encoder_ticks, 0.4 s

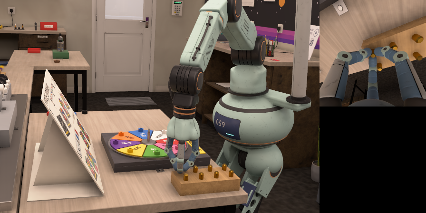R joints -29 51 72 -5 51 -78, 528 299 54, 0 0 -100, -33 95 0, 8, tips 0 -11 146, 11 6 146, -10 6 146. Torso joints 283. Base. Camera 1178 1100 500, -56 -79 -26, -82 57 5
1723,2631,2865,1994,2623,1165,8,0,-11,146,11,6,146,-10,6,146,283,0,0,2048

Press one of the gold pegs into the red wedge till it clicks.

1721,2607,2868,1995,2644,1165,0,0,-3,141,-1,-1,139,1,-1,139,283,0,0,2048
